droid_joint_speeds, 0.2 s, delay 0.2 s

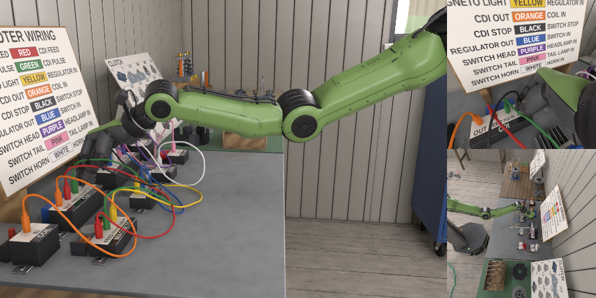R joints 52 28 49 -57 72, 732 -502 71, 56 14 -82, 25 -97 1, 0, tips 15 36 124, 16 56 125, 7 44 64, -10 42 57. Torso joints 619. Base. Camera 882 338 358, -47 -84 -28, -87 49 0

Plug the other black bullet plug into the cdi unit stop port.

[0.00, 0.00, -0.02, 0.02, 0.00, 1.00, 0.000, 0.000, 0.000, 0.000, 0.000, 0.000, 0.000, 0.005, -0.003, 0.000, 0.000, 0.000, -0.001, 0.000, 0.000, 0.00]
